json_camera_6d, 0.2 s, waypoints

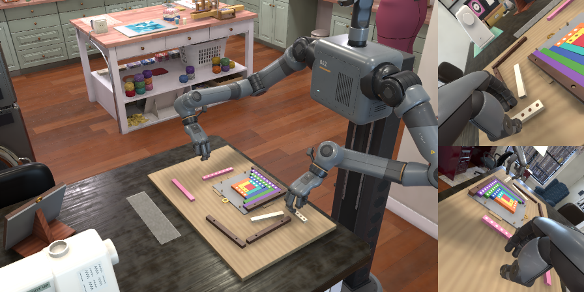R -69 37 1717, 4 87 49, 48 42 -77, 23, tips 16 27 124, 25 67 124, 6 67 124, -13 40 67. L 272 209 1451, -1 86 51, 86 -25 45, 24, tips 17 -27 123, 25 -67 125, 6 -67 125, -13 -41 66. Base. Camera 997, -2 -85 -52
{"right": {"position": [-0.069, 0.037, 1.717], "rotation": [0.876, -0.266, 0.403, 0.482, 0.417, -0.771], "gripper": 0.023, "thumb": [0.016, 0.027, 0.124], "index": [0.025, 0.067, 0.124], "middle": [0.006, 0.067, 0.124], "ring": [-0.013, 0.040, 0.067]}, "left": {"position": [0.272, 0.209, 1.451], "rotation": [-0.518, -0.442, 0.733, 0.855, -0.255, 0.451], "gripper": 0.024, "thumb": [0.017, -0.027, 0.123], "index": [0.025, -0.067, 0.125], "middle": [0.006, -0.067, 0.125], "ring": [-0.013, -0.041, 0.066]}, "base": [0.000, 0.000, 0.000]}

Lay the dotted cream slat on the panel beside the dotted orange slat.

{"right": {"position": [-0.069, 0.037, 1.717], "rotation": [0.876, -0.266, 0.403, 0.482, 0.416, -0.771], "gripper": 0.023, "thumb": [0.016, 0.027, 0.124], "index": [0.025, 0.067, 0.124], "middle": [0.006, 0.067, 0.124], "ring": [-0.013, 0.040, 0.067]}, "left": {"position": [0.272, 0.219, 1.457], "rotation": [-0.518, -0.435, 0.737, 0.855, -0.254, 0.451], "gripper": 0.024, "thumb": [0.017, -0.027, 0.123], "index": [0.025, -0.067, 0.125], "middle": [0.006, -0.067, 0.125], "ring": [-0.013, -0.041, 0.066]}, "base": [0.000, 0.000, 0.000]}
